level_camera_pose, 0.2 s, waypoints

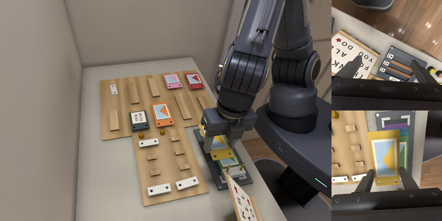R 152 467 351, -1 100 0, 97 1 23, 57. L 307 355 60, 0 100 0, 56 0 -83, 110. Base. Camera 551, 2 70 71, 100 -3 0
R538617338499600500597501523057 L577589265500600500556500417110 B500500500

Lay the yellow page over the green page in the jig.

R546618334500600500597500523052
